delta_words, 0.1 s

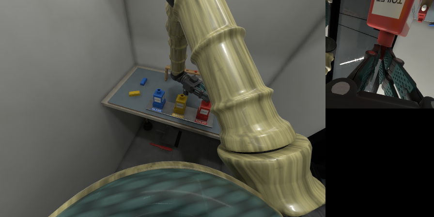R 237 459 474, 64 8 -76, 77 0 64, 10. Camera 643, 0 76 65, 100 0 0

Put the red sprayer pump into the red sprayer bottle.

R up 1 near 1 tipleft 1 open 26
